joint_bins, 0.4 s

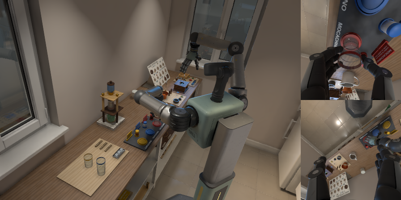R joints 156 11 -142 79 -84 67 39, 525 -195 562, 0 0 -100, 0 100 0, 126, tips 0 -75 145, 23 74 147, 0 74 147, -23 74 147. L joints 86 14 -102 78 -63 -7 23, 610 -1 102, 18 -17 -97, 65 76 -2, 50, tips 0 33 145, 23 -28 146, 0 -35 147, -23 -28 146. Torso joints 790. Base. Camera -645 906 1198, 72 -47 -52, -50 -86 9

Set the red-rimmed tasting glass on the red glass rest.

128 128 128 127 128 128 128 255 128 128 128 128 128 128 128 128 128 128 128 128 127 125 127 123 128 130 126 90 128 138 131 128 124 129 128 117 130 128 124 129 128 128 128 128
